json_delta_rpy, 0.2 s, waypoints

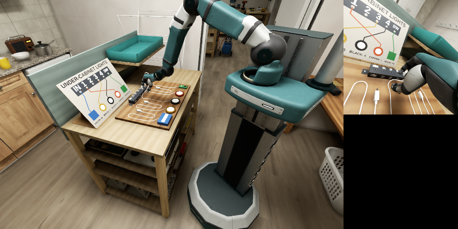R 274 -600 115, 24 -24 -94, 8 -96 27, 20, tips 15 22 124, 15 72 125, 6 43 74. Base. Camera 696 269 644, -46 -63 -62, -80 60 -2

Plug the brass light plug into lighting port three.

{"arm": {"position": {"x": -0.7, "y": 9.4, "z": -4.7}, "rotation": {"roll": 0.9, "pitch": -7.7, "yaw": -5.5}, "thumb": {"thumb_x": -0.1, "thumb_y": 0.1, "thumb_z": 0.0}, "index": {"index_x": -0.1, "index_y": 0.0, "index_z": 0.1}, "middle": {"middle_x": 0.0, "middle_y": 0.1, "middle_z": -0.4}}, "base": {"forward": 0.1, "left": 0.0, "turn_left": 0.0}}
